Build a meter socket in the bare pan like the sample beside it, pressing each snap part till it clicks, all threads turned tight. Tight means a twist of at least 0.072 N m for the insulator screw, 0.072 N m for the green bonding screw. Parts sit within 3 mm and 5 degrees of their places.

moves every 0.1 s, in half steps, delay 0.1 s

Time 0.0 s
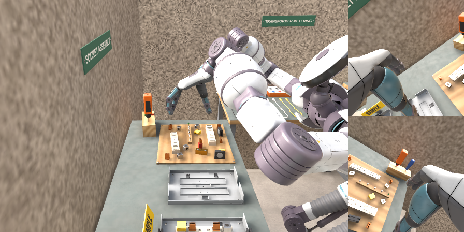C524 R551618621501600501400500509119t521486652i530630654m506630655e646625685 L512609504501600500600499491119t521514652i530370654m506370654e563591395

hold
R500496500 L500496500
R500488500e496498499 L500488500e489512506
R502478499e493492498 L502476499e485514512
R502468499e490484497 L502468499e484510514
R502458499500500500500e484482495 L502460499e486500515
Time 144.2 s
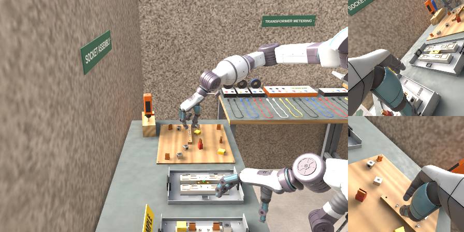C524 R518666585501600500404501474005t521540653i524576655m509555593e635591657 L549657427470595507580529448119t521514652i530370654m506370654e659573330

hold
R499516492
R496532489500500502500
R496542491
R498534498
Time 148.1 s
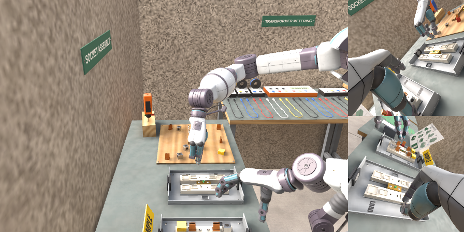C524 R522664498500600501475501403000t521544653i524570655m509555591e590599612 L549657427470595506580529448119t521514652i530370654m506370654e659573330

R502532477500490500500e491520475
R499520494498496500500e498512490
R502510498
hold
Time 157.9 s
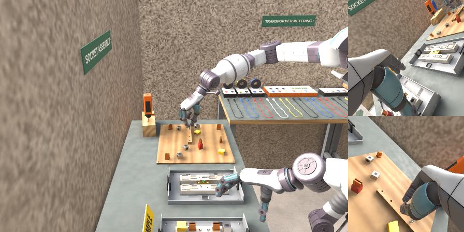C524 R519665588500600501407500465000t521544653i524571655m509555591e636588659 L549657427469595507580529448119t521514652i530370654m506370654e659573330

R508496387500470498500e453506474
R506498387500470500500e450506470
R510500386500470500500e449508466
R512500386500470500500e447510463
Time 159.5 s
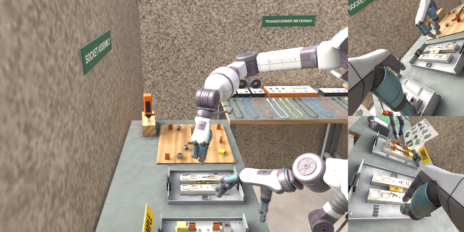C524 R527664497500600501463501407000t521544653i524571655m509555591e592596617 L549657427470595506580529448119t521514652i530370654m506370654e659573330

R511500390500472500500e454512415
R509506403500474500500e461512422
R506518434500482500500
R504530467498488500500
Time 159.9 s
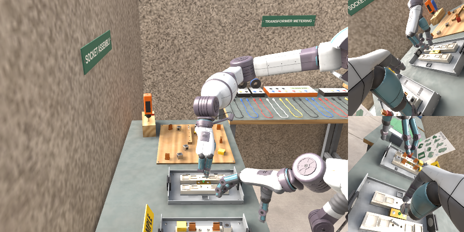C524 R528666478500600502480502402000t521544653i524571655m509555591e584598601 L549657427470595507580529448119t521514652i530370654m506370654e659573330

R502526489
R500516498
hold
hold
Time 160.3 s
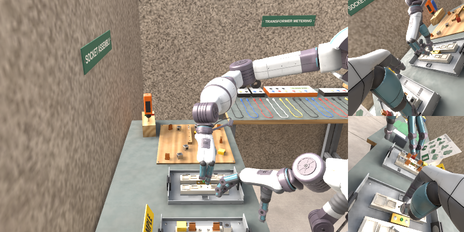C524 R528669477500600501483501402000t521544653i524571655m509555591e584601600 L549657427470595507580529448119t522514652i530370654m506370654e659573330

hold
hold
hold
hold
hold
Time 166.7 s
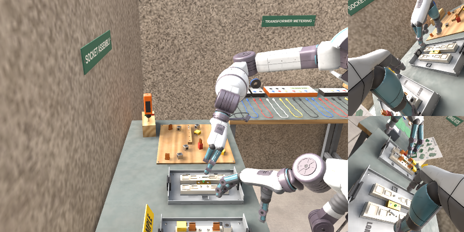C524 R532659489470595505473496404059t522504653i522612655m509555592e591594617 L549657427470595507580529448119t522514652i530370654m506370654e659573330

R511502526503506516500t500510493i499490496
R504500513502504510500t501511485i500489490
R501502504t502510482i502490485
Rt502506487i503491484
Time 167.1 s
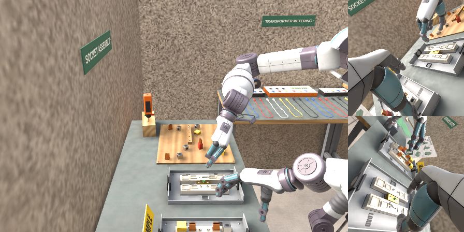C524 R533659494460591507470494405035t523521640i522597645m509555592e596598622 L549657427470595507580529448119t521514652i530370654m506370654e659573330

Rt501506493i502491490
Rt500508498i502491496
Rt500510499i501490499
Rt500508500i501489500
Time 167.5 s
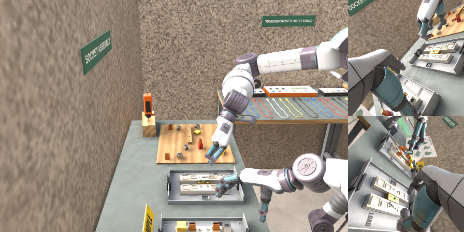C524 R533659494460591507470494405021t524529634i525586635m509555592e596598622 L549657427470595507580529448119t521514652i530370654m506370654e659573330

Ri500495500
Rt500505500i500496500
Rt500495500i500499500
Rt500495499i500498499m500500499
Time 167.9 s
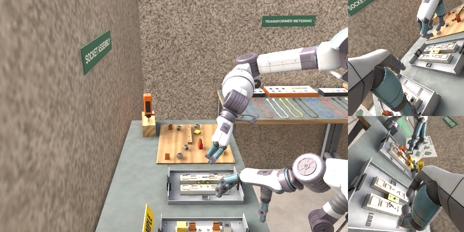C524 R533659494460591507470494405012t524535634i526579635m509555592e596598622 L549657427470595507580529448119t521514652i530370654m506370654e659573330

Rt500499500i500499500m500500501
Rt500504500
hold
Rt500505500
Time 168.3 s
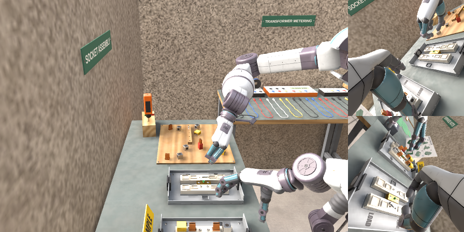C524 R533659494460591507470494405012t524534634i526578635m509555593e596598622 L549657427470595507580529448119t521514652i530370654m506370654e659573330

R495512497t500501499i500498499m500500499
R483532487500498502500i500500499m499500500
R481554483500496502500t500499500i500499500
R486564488498496502500t500502500i500499500m500500498
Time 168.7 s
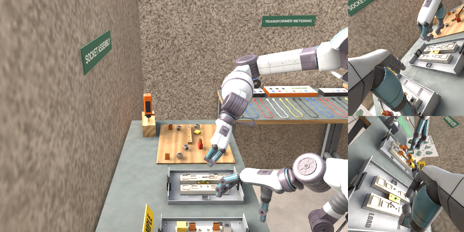C524 R532663492460591507471494405010t524536633i526577635m508555593e595600621 L549657427470595507580529448119t522514652i530370654m506370654e659573330

R495560497i500498500m500499496e507528493
R500548500t500501500i500501500m500499500e508522497
R502534502t500501500m500500502
R502532502
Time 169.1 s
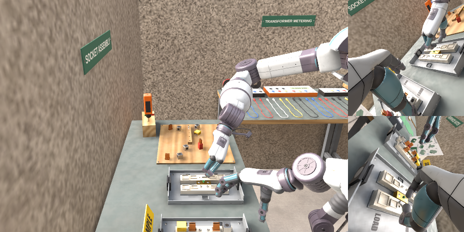C524 R530675491459591506472493404008t524537633i526577635m508554592e596606618 L549657427470595507580529448119t522514652i530370654m506370654e659573330

R500522500
R500514498
R500506500
hold
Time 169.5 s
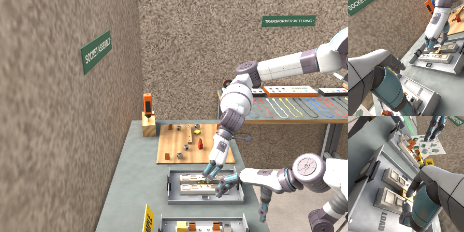C524 R530678491459591506472493404008t524538633i526578635m509555593e597608618 L549657427470595507580529448119t521514652i530370654m506370654e659573330

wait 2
Rt500502500i500499500
R500502498t500505500i500495500
hold
Ri500495500
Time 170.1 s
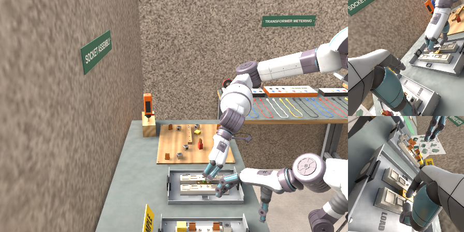C524 R531678491459591506472493404004t524541633i526576635m509555593e597608618 L549657427470595507580529448119t521514652i530370654m506370654e659573330

Rt501502500i501495500
Rt500502500i500495500
Rt500503500i500495500
Rt500503500i500495500
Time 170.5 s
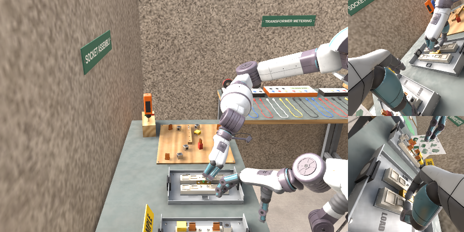C524 R531678491459591506472493404000t524544633i527570635m509555593e597608618 L549657427470595507580529448119t522514652i530370654m506370654e659573330

Rt500504500
Rt501500500i501499499m500500499
R498502500t501501499i500499498m500500497
Rm500499496
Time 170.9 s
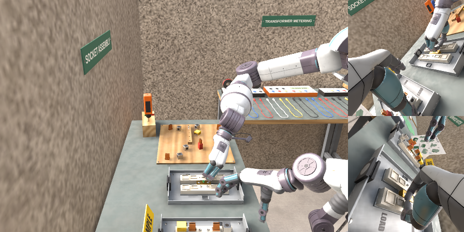C524 R530678491459591506472493404000t524545633i528568636m509555592e597608618 L549657427470595507580529448119t521514652i530370654m506370654e659573330

Rt500502499i500497499m500500496
Rm500500496
hold
hold
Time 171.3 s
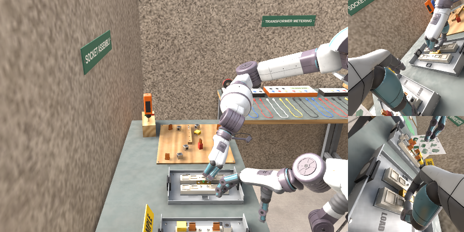C524 R530678491459591506472493404000t524545633i527568636m509555587e597609618 L549657427470595507580529448119t521514652i530370654m506370654e659573330

hold
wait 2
R500498500
R500492500
R500482500
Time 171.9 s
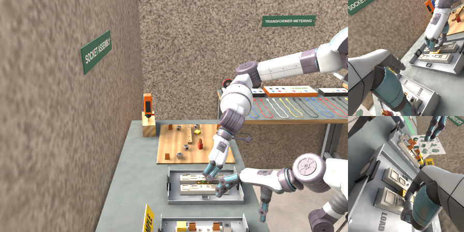C524 R530678491459591506472493404000t523545633i527568636m509554587e597608618 L549657427470595507580529448119t521514652i530370654m506370654e659573330

R500474500500500498500
R500472500497502494500
R498476500493506485500
R496482503488510476500
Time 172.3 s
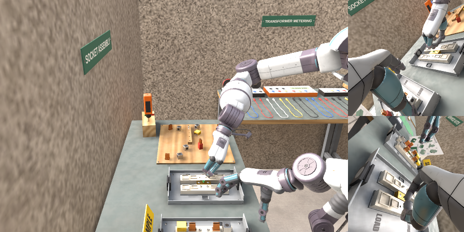C524 R530673491463593505470493405000t523545633i527568636m509554587e596605619 L549657427470595507580529448119t521514652i530370654m506370654e659573330

R492484503483512471500
R491488504482514469500
R491488504482514469500e496486503
R491488504482514469500e496486503
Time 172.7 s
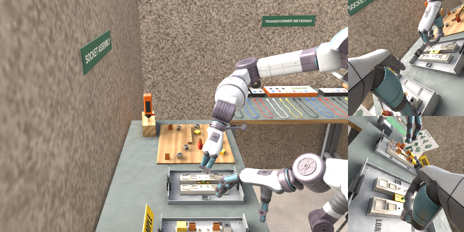C524 R530670491483598496459489409000t523545633i527568636m509554587e595603619 L549657427470595507580529448119t522514652i530370654m506370654e659573330

R489490504482514467500
R487490504480514467500
R487492504480512469500
R485494505482512469500
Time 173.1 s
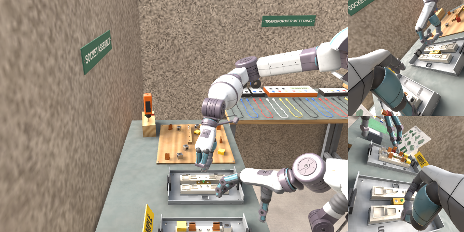C524 R529668492502599485450488414000t523545633i527568636m509554587e595602619 L549657427470595507580529448119t521514652i530370654m506370654e659573330

R485498505482514469500
R483498505482514469500
R485502505482514469500
R483502505482514469500e504522491
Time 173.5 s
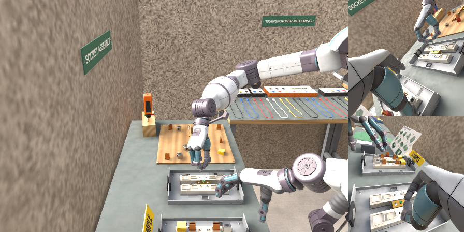C524 R526667492521594472440490421000t523545633i527568636m509554587e596606619 L549657427470595507580529448119t522514652i530370654m506370654e659573330

R485508505482514469500e504524491
R483506507483514471500
R487512506482514469500
R487512506482514469500
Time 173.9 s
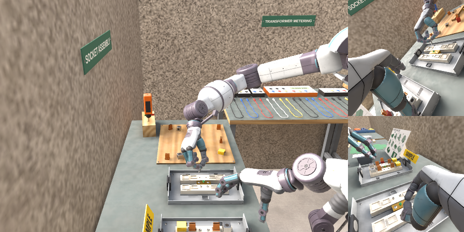C524 R524668493537583459431495428000t523545633i527568636m509554587e597611617 L549657427470595507580529448119t522514652i530370654m506370654e659573330

R491514506482514469500
R494516503483512471500
R496520503486510478500
R498524500491508483500
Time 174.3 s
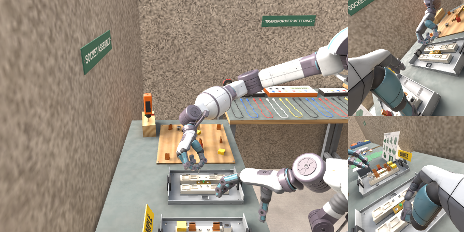C524 R523670493548569446424502435000t523545633i527568636m509554587e599618614 L549657427470595507580529448119t521514652i530370654m506370654e659573330

R498520500
R500510500497502496500
hold
R500502500
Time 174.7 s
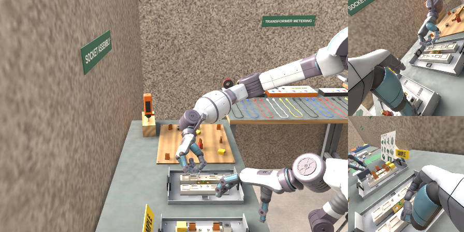C524 R522673493551564442423504437000t523545633i527568636m509554587e600622613 L549657427470595507580529448119t521514652i530370654m506370654e659573330

R500502500500500500500
hold
hold
hold
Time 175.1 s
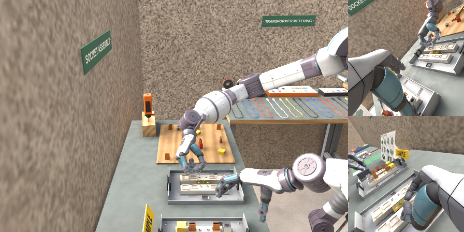C524 R523674493551564442423504437000t523545633i527568636m509554587e600623613 L549657427470595507580529448119t521514652i530370654m506370654e659573330

R500498500508500490500e483474497
R500498498517500483500
R497494496520500478500
R499500494521500480500t502502500m500500499
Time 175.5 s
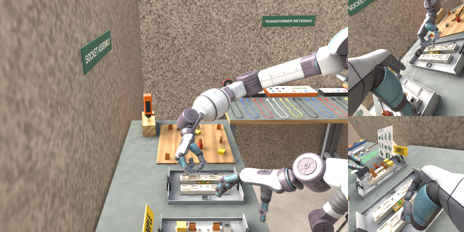C524 R523673493555564446423514438000t523545633i527568636m509554587e598618612 L549656427469595507580529448119t521514652i530370654m506370654e659573330

R500500498514500487500
R498500500
R500504502
R502504500
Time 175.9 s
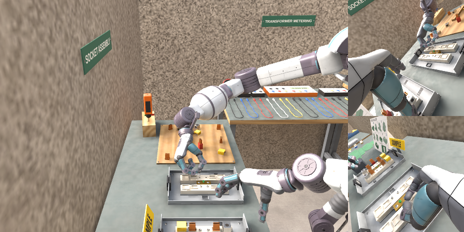C524 R523674493560563451425525439000t525545633i527568636m509554586e593614609 L549657427470595507580529448119t522514652i530370654m506370654e659573330

R500506500
R500508498
hold
hold
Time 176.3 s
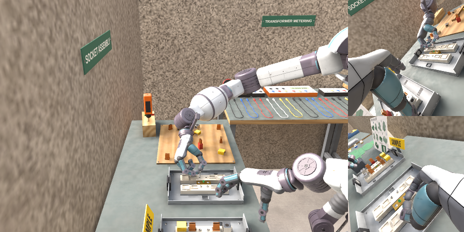C524 R523674493560563451425525439000t525545633i527568636m509554586e593614609 L549657427470595507580529448119t521514652i530370654m506370654e659573330

hold
R500498500
R500496500
R502494498
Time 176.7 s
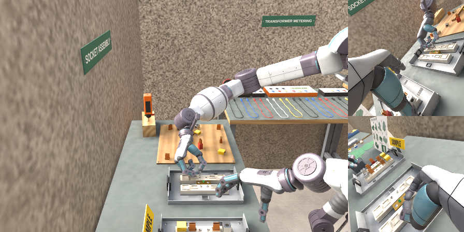C524 R523674493560563451425525439000t525545633i527568636m509554586e593614609 L549657427470595507580529448119t522514652i530370654m506370654e659573330

R503496493
hold
R501502496
hold
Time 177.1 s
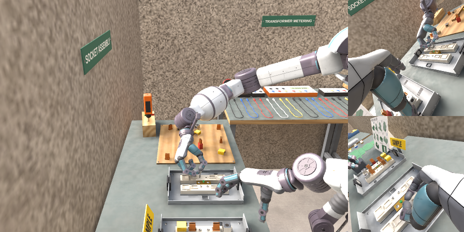C524 R523674492560563451425525439000t525545633i527568636m509554586e593614609 L549657427470595507580529448119t521514652i530370654m506370654e659573330

Rt499502499
hold
hold
R500502500
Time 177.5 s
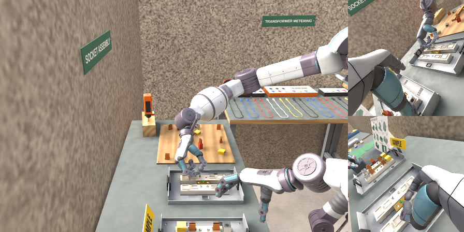C524 R523674492560563451425525439000t524545633i527568636m509554586e593614608 L549657427470595507580529448119t522514652i530370654m506370654e659573330

R500504500
R500506500
R500506500
R500508502
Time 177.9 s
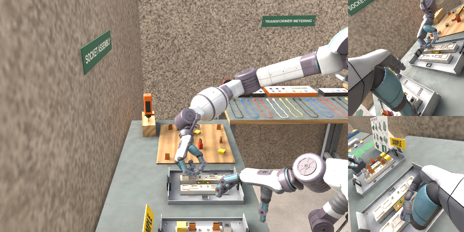C524 R523675492560563451425525439000t524545633i527567636m509554586e593615608 L549657427470595507580529448119t521514652i530370654m506370654e659573330

R501508504
R499508506t500502499
hold
R500504502i500499500
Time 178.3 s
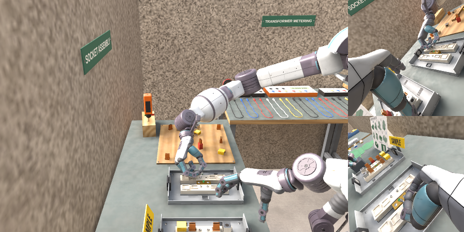C524 R523676493560563451425525439000t524547633i528566635m509554586e594616608 L549657427470595507580529448119t522514652i530370654m506370654e659573330

Rt500501500
hold
hold
Rt500501500i500499500
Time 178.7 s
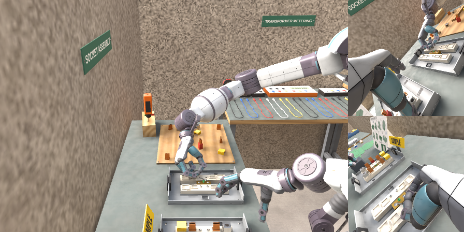C524 R523676493560563451425524439000t524547633i528565635m509554586e594616608 L549657427470595507580529448119t521514652i530370654m506370654e659573330

hold
R500498502
R500490502t500498500i500504500m500500503
R500480500505498505500t500496500i499508500m500499505e494476509
R502468498512496520500t500495500i499509500e491456520
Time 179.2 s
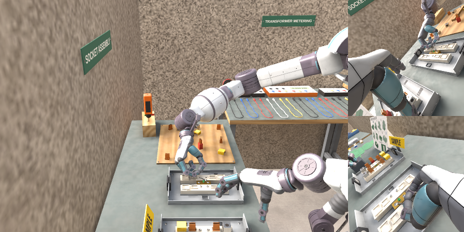C524 R523675493560564451425525439000t524546633i528567635m509554587e594615609 L549657427470595507580529448119t521514652i530370654m506370654e659573330

R504460497516496532500m500500504e493444528
R506462499519496535500e495442531
R504464501519494535500m500501502e495442527
R503466504519494537500
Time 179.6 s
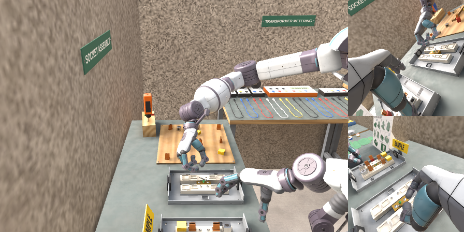C524 R523668493544581462422514439002t524542633i527575635m509554592e592603615 L549657427470595507580529448119t522514652i530370654m506370654e659573330

R501468508519494537500
R502474514519494535500
R499482518518496533500
R496490521516496534500
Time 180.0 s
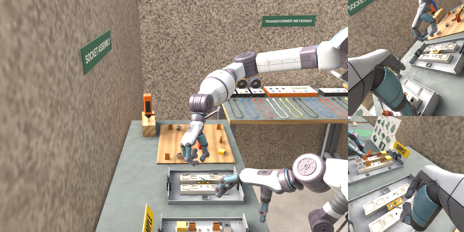C524 R523664496526593474422504437002t524542633i527575635m509554592e592595618 L549657427470595507580529448119t521514652i530370654m506370654e659573330

R497498517513496526500
R498500513509498517500
R499498506
hold
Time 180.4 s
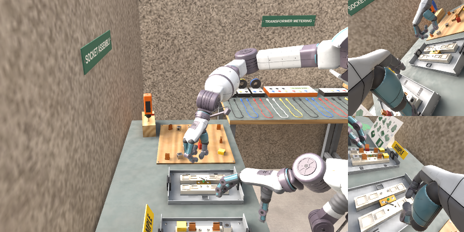C524 R521663499511598481423496436002t524542633i527575635m509554592e594592622 L549657427470595507580529448119t521514652i530370654m506370654e659573330

R500502500500498500500
hold
hold
hold
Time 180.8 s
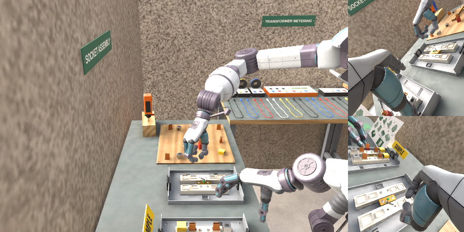C524 R521663499511598482424496435002t524542633i527575635m509554592e594592622 L549657427470595507580529448119t521514652i530370654m506370654e659573330

R513508471500502500500e489502486
R525520445500504500500e483512471
R525542445
R511558470
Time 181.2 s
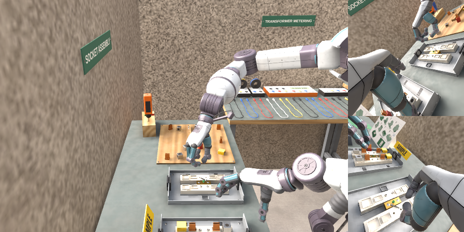C524 R525667491511598481423496436002t524542633i527575635m509554592e591594618 L549657427470595507580529448119t521514652i530370654m506370654e659573330

R503560491500502500500
R502550498
R498534500
R500530500
